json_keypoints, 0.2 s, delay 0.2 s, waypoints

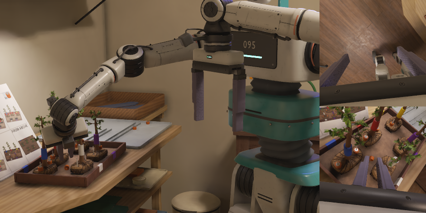R 541 -414 76, -29 -67 -68, -96 23 17, 20. L 408 166 271, 0 0 -100, 0 -100 0, 128. Base. Camera 1206 1099 559, -55 -81 -20, -82 57 -2
{"right": {"points": [575.5, -333.4, 157.9, 560.2, -418.5, 72.4, 522.0, -409.2, 79.2]}, "left": {"points": [407.6, 165.7, 391.3, 407.8, 91.6, 271.3, 407.6, 239.6, 271.3]}, "base": [0.0, 0.0, 0.000]}

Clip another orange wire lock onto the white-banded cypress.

{"right": {"points": [572.1, -344.6, 147.8, 557.0, -429.9, 62.4, 518.7, -420.6, 69.2]}, "left": {"points": [407.4, 165.6, 390.9, 407.7, 91.6, 271.0, 407.5, 239.6, 270.9]}, "base": [-0.2, 0.0, -0.001]}
